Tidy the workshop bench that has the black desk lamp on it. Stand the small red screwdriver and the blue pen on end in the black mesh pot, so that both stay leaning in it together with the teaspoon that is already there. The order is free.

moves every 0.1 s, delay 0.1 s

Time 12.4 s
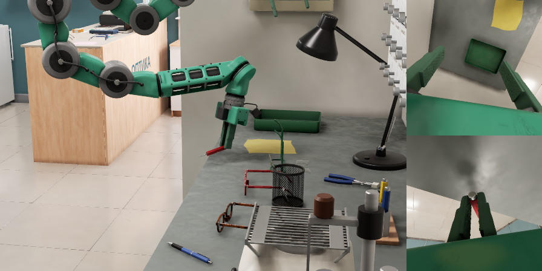C515 R514647725484598490552500415013e432588711 L577548824522592468404527513104e479531830

R508450486510499485500
R512446481510498485500
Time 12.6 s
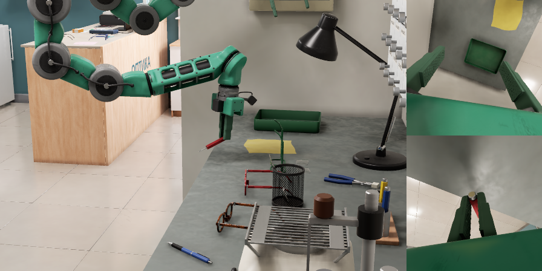C515 R514639724495600497553500415013e426590709 L577549824522592468404527513104e479531830

R514448477509498486500
R516450472509498486500e497499488
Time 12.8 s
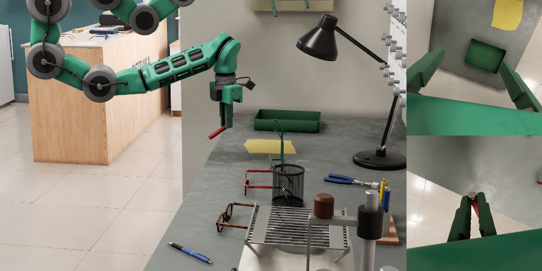C515 R517628720505600504553500415013e422589706 L577548824522592468405527513104e479531830

R519454466509498486500e501499486
R521461460510498486500
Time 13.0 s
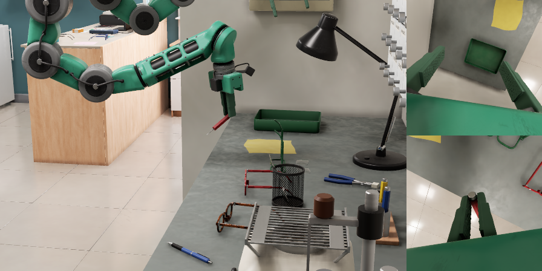C515 R519618715515598510555500416013e422589704 L577549824522592468405527513104e479531830

R522467456510498486500
R524476452510498486500
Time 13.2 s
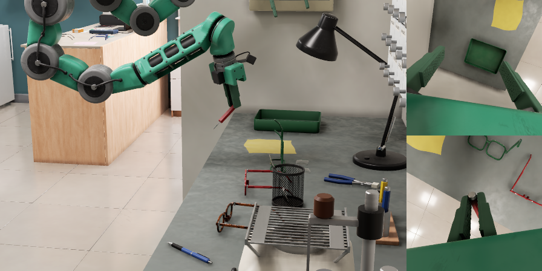C515 R523610708524596517556500417013e422589701 L577549824522592468404527513104e479531830

R525483449509498486500
R526491447510498486500
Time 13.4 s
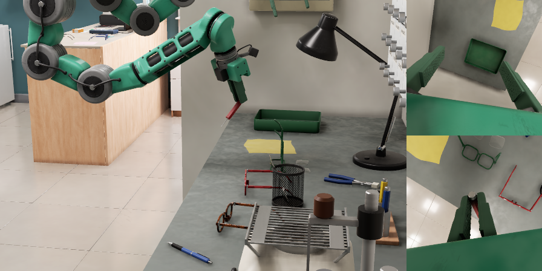C515 R528605699532592523557501418013e424588697 L577549824522592468405527513104e479531830

R527495447510498486500
R527498447510498486500
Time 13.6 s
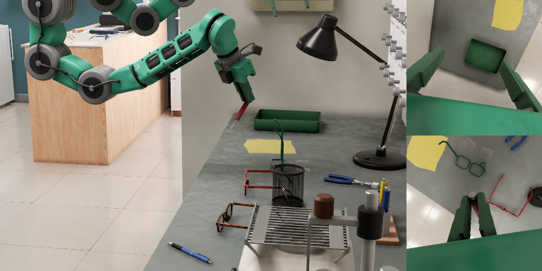C515 R533602688540587530559501419013e425588693 L577549824522592468405527513104e479531830

R526499447510498486500
R526500448510499486500
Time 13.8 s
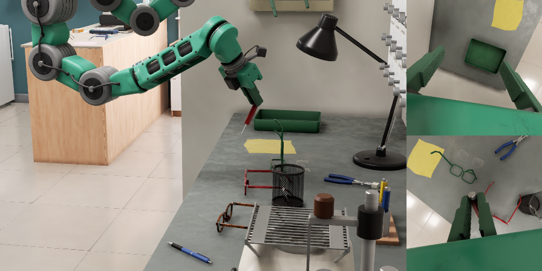C515 R538602678547580537560501420013e428588688 L577549824522592469405527513104e479531830

R526501447510499486500
R526501447510499486500
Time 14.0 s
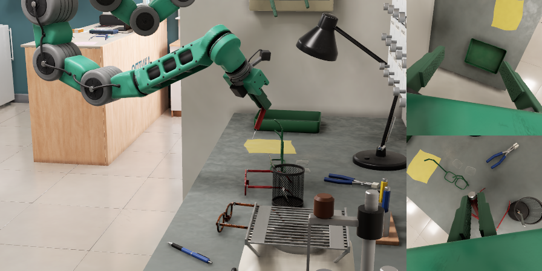C515 R543602667554573543561501421013e430587682 L577548824522592469405527513104e479531830

R526502447510499486500
R525503450510499487500
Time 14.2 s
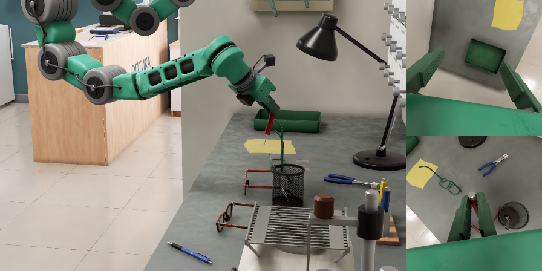C515 R548602657560564548562501422013e433584676 L577549824522592469405527513104e479531830

R522504456509499488500
R517505467507499491500
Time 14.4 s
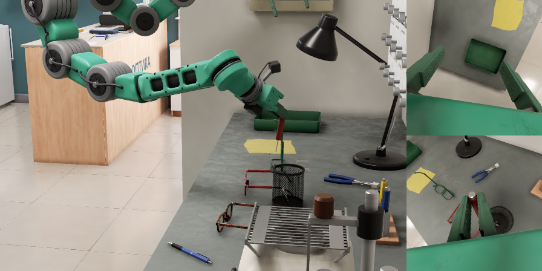C515 R553602647564555553563500423013e437581669 L577549824522592469405527513104e479531830

R511505479504500495500
R505504491502500498500
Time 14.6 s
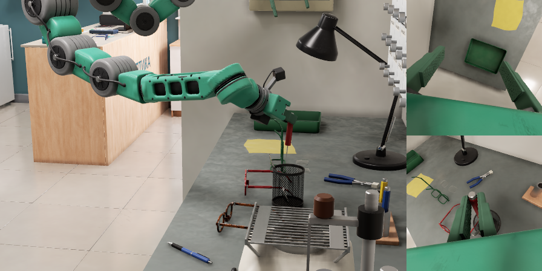C515 R556603639568548556564500423013e440576663 L577548824522592469405527513104e479531830

R502503498
hold
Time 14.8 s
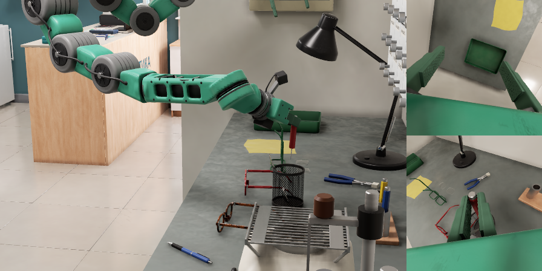C515 R558603637568546557564500423013e442574661 L577548824522592469405527513104e479531830

hold
hold
hold
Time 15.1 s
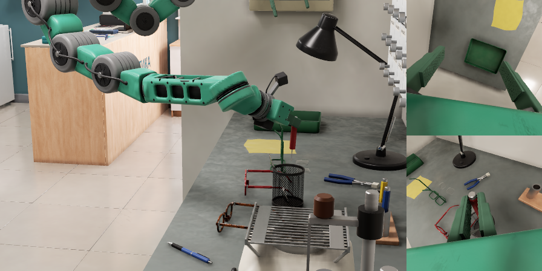C515 R558604637568545557564500423013e442574661 L577549824522592469405527513104e479531830

hold
hold
R500500501
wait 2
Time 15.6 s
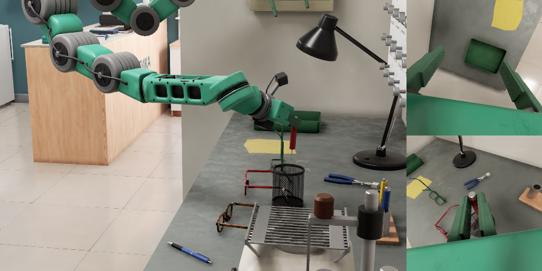C515 R558604637568545557564500423013e442574661 L577548824522592469405527513104e479531830

hold
R501505500
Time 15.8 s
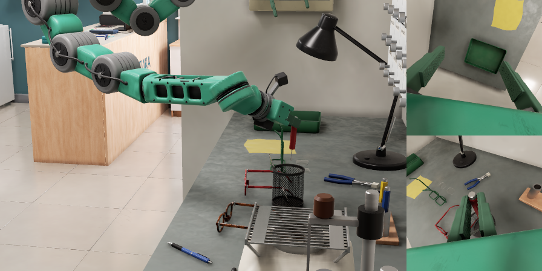C515 R558604637568545557564500423013e442574661 L577549824522592469405527513104e479531830

R501511501
R501523502
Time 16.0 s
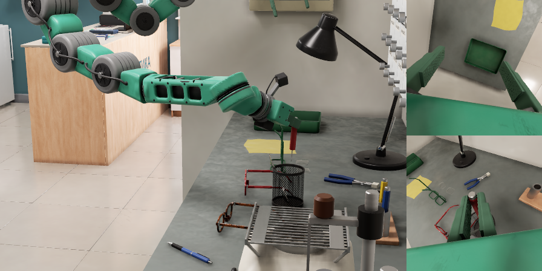C515 R558605637568546557564500423013e442574661 L577549824522592469405527513104e479531830

R501532502
R501540502
